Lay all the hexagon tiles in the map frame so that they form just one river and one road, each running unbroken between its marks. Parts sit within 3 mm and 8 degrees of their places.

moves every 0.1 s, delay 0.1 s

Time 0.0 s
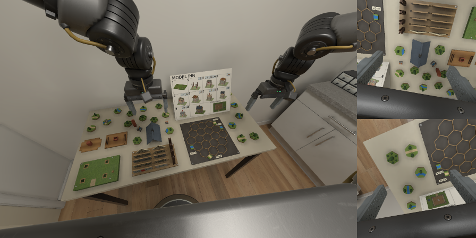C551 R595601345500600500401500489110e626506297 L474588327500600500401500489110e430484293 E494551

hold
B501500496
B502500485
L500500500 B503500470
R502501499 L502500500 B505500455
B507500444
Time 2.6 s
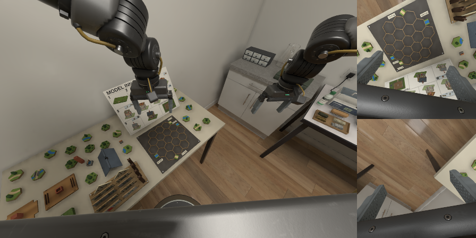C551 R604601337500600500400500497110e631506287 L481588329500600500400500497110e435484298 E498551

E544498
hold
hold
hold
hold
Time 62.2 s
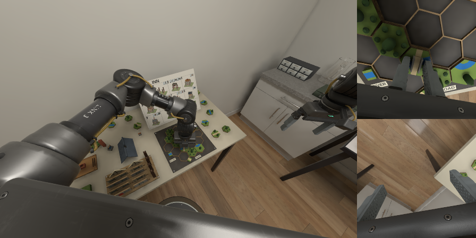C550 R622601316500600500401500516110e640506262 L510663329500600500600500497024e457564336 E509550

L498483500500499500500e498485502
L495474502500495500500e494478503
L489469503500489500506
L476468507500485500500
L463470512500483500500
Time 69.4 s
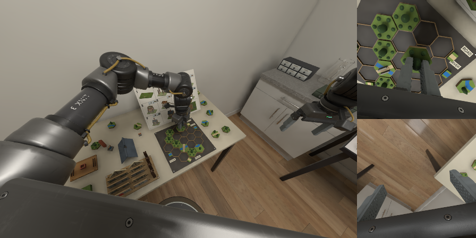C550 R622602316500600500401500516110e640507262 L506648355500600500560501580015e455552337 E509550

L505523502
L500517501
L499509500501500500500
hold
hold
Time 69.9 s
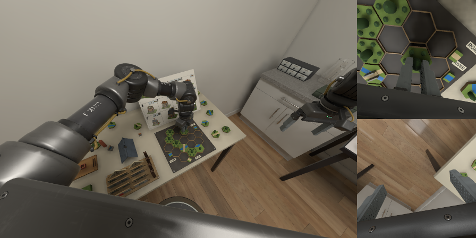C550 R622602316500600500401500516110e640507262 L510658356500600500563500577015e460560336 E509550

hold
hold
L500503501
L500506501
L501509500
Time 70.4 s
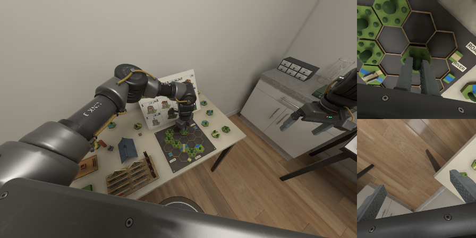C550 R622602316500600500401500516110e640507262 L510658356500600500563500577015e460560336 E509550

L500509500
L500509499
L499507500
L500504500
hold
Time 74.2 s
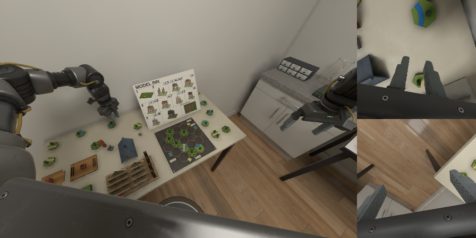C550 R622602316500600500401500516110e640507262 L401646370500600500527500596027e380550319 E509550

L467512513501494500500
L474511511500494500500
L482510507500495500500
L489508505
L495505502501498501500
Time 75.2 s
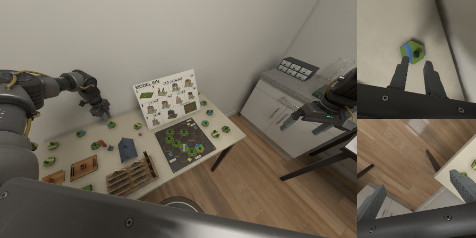C550 R622602316500600500401500516110e640507262 L384653376500600500516500599027e382556321 E509550

L501522500
L501530499
L500526500500500499474
L500518500
L500509500500500500500
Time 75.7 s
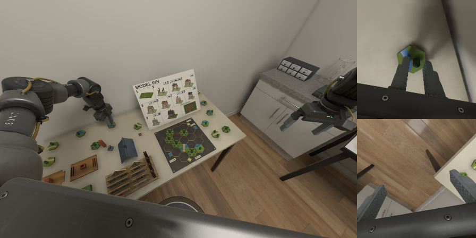C551 R622602316500600500401500516110e640507262 L384664375500600500516500599017e384562322 E509550

hold
hold
hold
hold
hold
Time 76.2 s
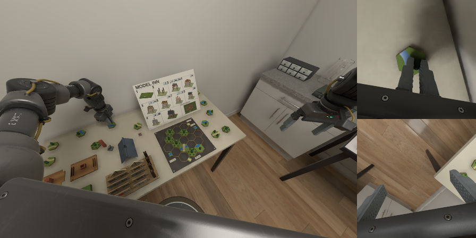C550 R622602316500600500401500516110e640507262 L384664376500600500516500599011e385563322 E509550

L500495500
L501486500
L503474499500501500500
L507467497500502500500
L515462494500502500500
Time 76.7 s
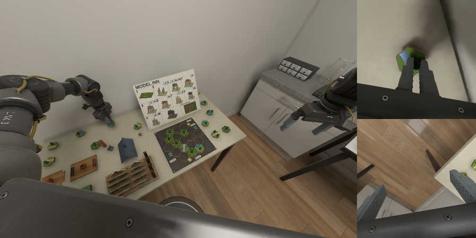C551 R622602316500600500401500516110e640507262 L385658375500600500517500599011e384560321 E509550

L525462490500502500500e490471493
L537465486499502500500
L547471482499502500500
L554477480499502499500
L556482480499502500500
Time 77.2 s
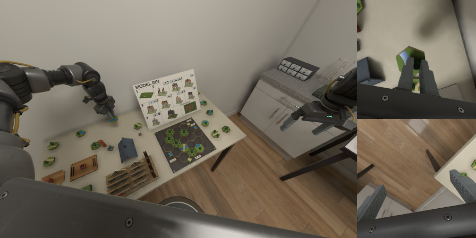C550 R622602316500600500401500516110e640507262 L401642370499600500520500598012e379548318 E509550

L557486480499502500500
L558488481500503500500
L559490481e521494514
L560492481500502499500e525492516
L559494482499502499500e532485518
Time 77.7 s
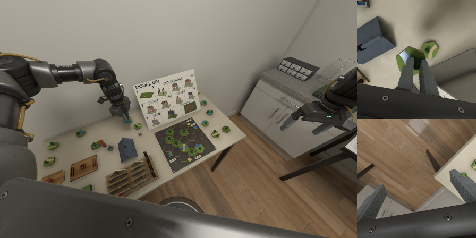C550 R622602316500600500401500516110e640507262 L428636360499600501523499597012e385545322 E509550

L559497482499503499500e537488519
L559498483e540493519
L560499483500502500500
L559501483500502500500
L559502484500502500500
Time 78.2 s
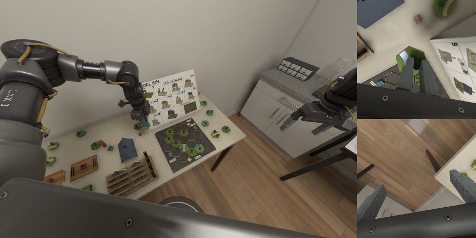C550 R622602316500600500401500516110e640507262 L457635352500600500527500596012e403541331 E509550

L560504485500502500500
L560506486500502500500e553506512
L559509486500503499500e556506508
L559511487
L558513487500502500500
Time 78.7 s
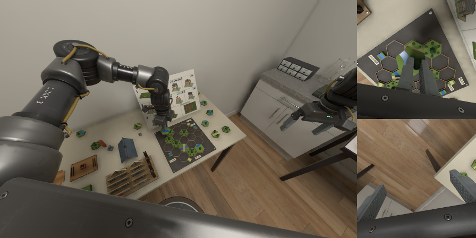C550 R622601316500600500401500516110e640506262 L485637345500600500531500595012e428543338 E509550

L558514488500502500500
L556517489500502500500
L553519490500502499500
L546522492500502499500
L537524493501502499500
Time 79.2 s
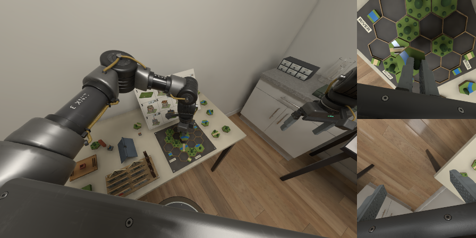C550 R622601316500600500401500516110e640506262 L512645340500600499533501594012e455550337 E509550

L524526495501502500500
L513525498e519516494
L505521500e509513496
L501516500e504510498
Le499506499
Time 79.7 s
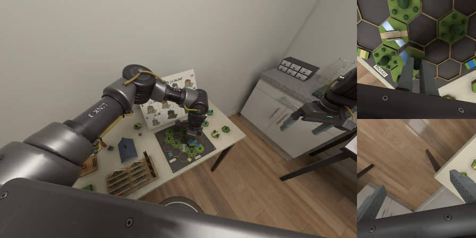C550 R622602316500600500401500516110e640507262 L521657338500600500535500594012e467559334 E509550

L499503500
L500500500
hold
hold
L500503500500501500500
L500506500500502500500
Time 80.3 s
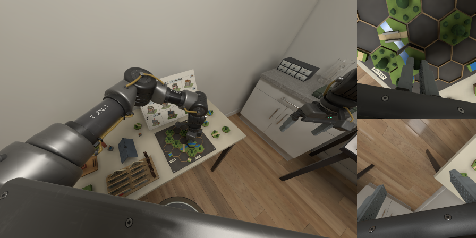C550 R622602316500600500401500516110e640507262 L521659338500600500535500594012e468561333 E509550

L500509499
L500509500
L500509500
L499507500
L500505499500500499500
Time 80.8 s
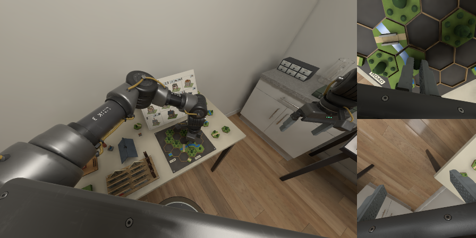C550 R622602316500600500401500516110e640507262 L521663338500600500537500593012e468564333 E509550

hold
hold
hold
hold
L500501500499500500510
L500501500499500500509
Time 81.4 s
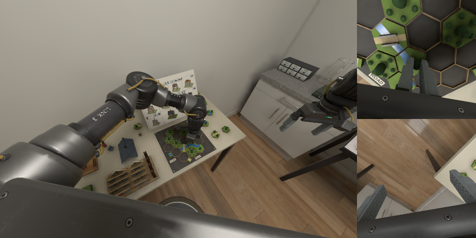C550 R622602316500600500401500516110e640507262 L521663338500600500537500593012e468565333 E509550

L500501500
hold
hold
hold
L500492500
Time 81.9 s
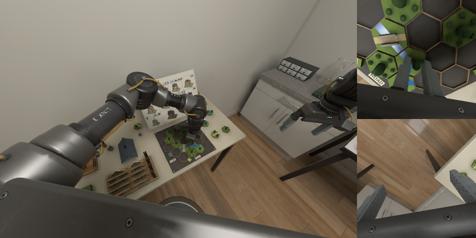C550 R622602316500600500401500516110e640507262 L521664338500600500537500593021e468565333 E509550

L500484500
L500474500500497499500
L498469499500494498506
L493461501500491498500e483474507
Re499500500 L485458503499491498500e475470508
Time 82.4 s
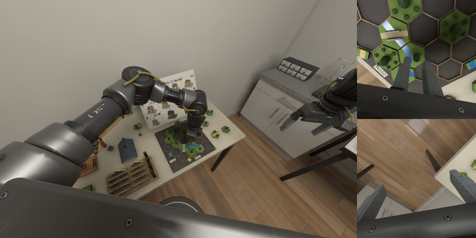C550 R622602316500600500401500516110e640507262 L521655338501600500534500594021e465560334 E509550

L472461506499490498500e462472510
L457470508499490498500e449480509
L447482511499490498500e439489508
L443493512499491497500e437495504
L442499513499490497500
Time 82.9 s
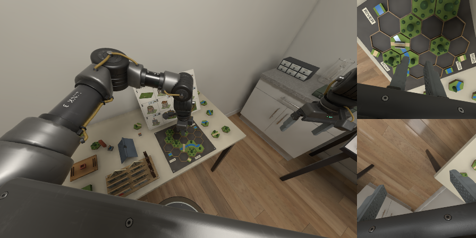C550 R622602316500600500401500516110e640506262 L506639341505600500518499598027e446548338 E509550

L441500514499490498500
L441501514499490498500
L442500514500490498500
L442500514500490498500
L442500514500490498500e446497483
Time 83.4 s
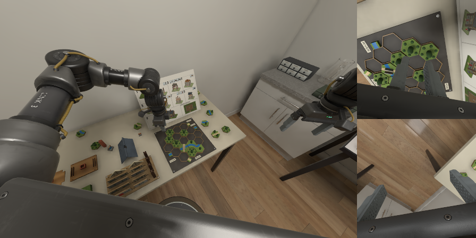C550 R622602316500600500401500516110e640507262 L478639348510600500502500600027e416549336 E509550

L442500515500491498500
L442500517500491498500
L443500520500490498500
L445500523500490498500
L449503527501490498500
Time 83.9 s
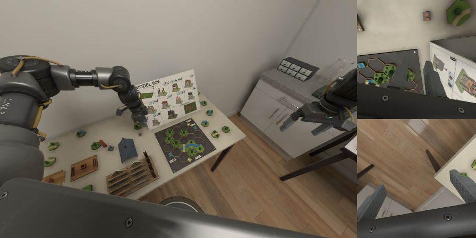C550 R622602316500600500401500516110e640507262 L451639355513599502486500599027e392549327 E509550

L455507529501490498500
L466516527501490498500
L476523522501491498500
L488527514501493499500e502512502
L495527506e504513503
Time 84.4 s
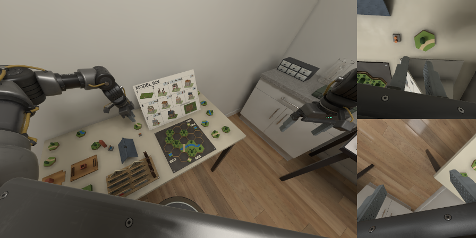C550 R622602316500600500401500516110e640507262 L431644368516599505470500595027e383553321 E509550

L500522501e504511502
L500516499
L500508500
hold
hold
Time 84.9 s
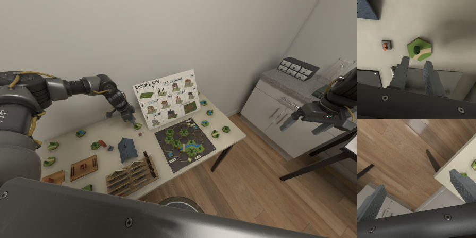C550 R622602316500600500401500516110e640506262 L430653369516598506467500594027e384557322 E509550

hold
L500511499
L500522499
L500529499
L501527500500500500473
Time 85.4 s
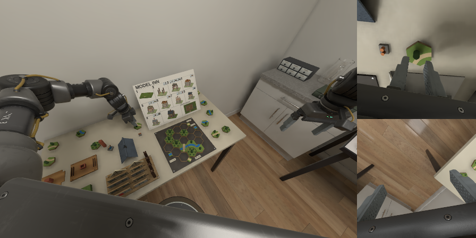C550 R622602316500600500401500516110e640507262 L430659369516598506467500594027e385560323 E509550

L501518500
L500509500
hold
hold
hold
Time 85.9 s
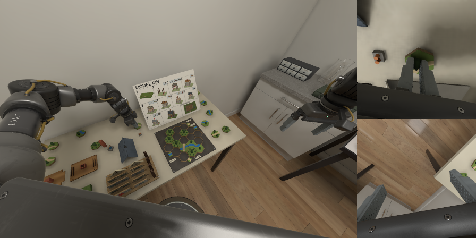C550 R622602316500600500401500516110e640507262 L430664370516598506467500594012e387564323 E509550

hold
hold
L500495499
L500486499
L500473500500503500500
L500465498499505500500e495477499
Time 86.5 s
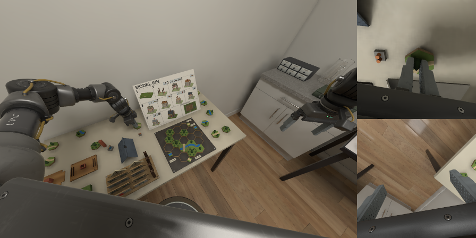C551 R622602316500600500401500516110e640506262 L430662369516598506467500594012e386563323 E509550

L502456497500506500500e494470499
L503450495500506500500e492469496
L504444494500507500500e491469494
L504440493499507500500e494467494
L505438493499507500500
